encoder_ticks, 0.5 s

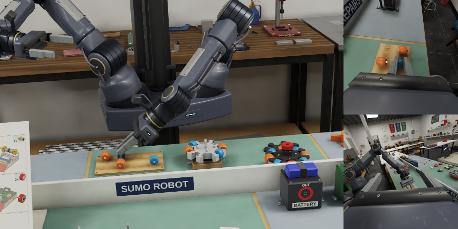R joints -42 -26 -84 104 42 90 74, 306 -362 340, 50 86 -7, 86 -51 -10, 110. L joints -17 66 19 87 31 25 79, 433 -226 41, -10 -77 -63, -99 14 0, 15. Torso joints 524. Base. Camera 1892 -384 717, -91 20 -37, 23 97 -5
1574,1747,1087,3236,2521,3075,2888,110,1859,2799,2269,3039,2405,2328,2944,15,524,0,0,2048

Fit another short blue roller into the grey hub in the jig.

1574,1747,1087,3237,2521,3075,2888,110,1858,2771,2264,3054,2408,2332,2957,10,524,0,0,2048
